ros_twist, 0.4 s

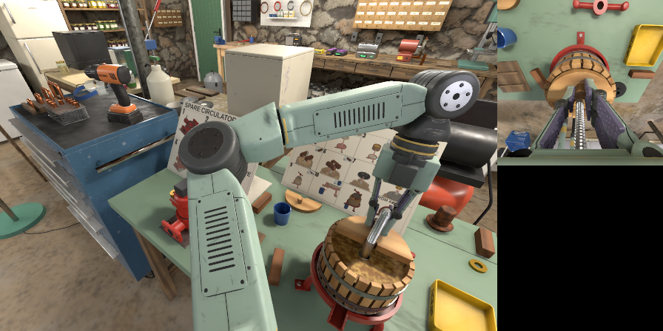R 609 -97 221, -21 4 -98, -22 -98 1, 16. Base. Camera 237 34 564, 75 31 -58, 38 -92 0

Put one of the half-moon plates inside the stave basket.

twist: {linear: {x: 0.003, y: 0.000, z: -0.039}, angular: {x: 0.00, y: 0.00, z: 0.00}}
gripper: {position: 0.000}
cmd_vel: {linear: {x: 0.000, y: 0.000}, angular: {z: 0.000}}
